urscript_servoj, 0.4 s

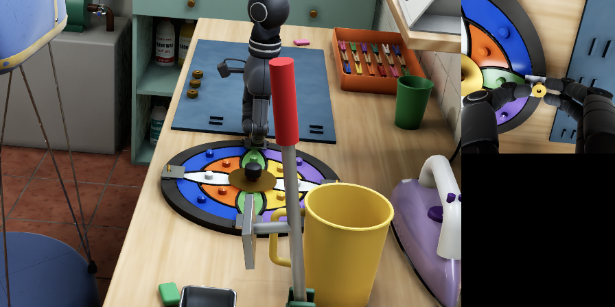R joints 109 42 -117 112 -73 8 56, 710 -246 865, -1 0 -100, -20 98 0, 20, tips 0 -22 158, 15 20 160, -15 21 160. Torso joints 613. Base. Camera 869 -1579 1522, -14 88 -46, 98 19 7
servoj([1.9093, 0.7415, -2.0347, 1.9529, -1.2721, 0.1478, 0.9687])
rq_move(221)
set_thumb([0.000, -0.022, 0.158])
set_index([0.015, 0.020, 0.160])
set_middle([-0.015, 0.021, 0.160])
set_torso([0.613])
set_base([0.000, 0.000, 0.0000])

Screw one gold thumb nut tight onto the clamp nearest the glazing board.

servoj([1.9517, 0.7224, -2.0977, 1.9541, -1.2287, 0.1648, 0.1932])
set_thumb([0.000, -0.023, 0.158])
set_index([0.015, 0.021, 0.159])
set_base([0.000, 0.000, -0.0001])
